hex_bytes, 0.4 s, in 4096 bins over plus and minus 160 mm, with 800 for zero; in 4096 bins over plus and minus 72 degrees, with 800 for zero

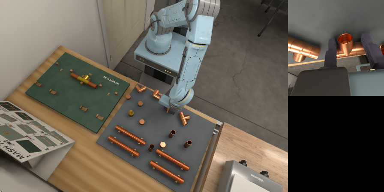R 199 854 376, -1 100 0, -87 -1 50, 44. Base. Camera 883, 6 88 47, 100 -7 0

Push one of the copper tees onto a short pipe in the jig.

7FB81880E80080080064C800800800
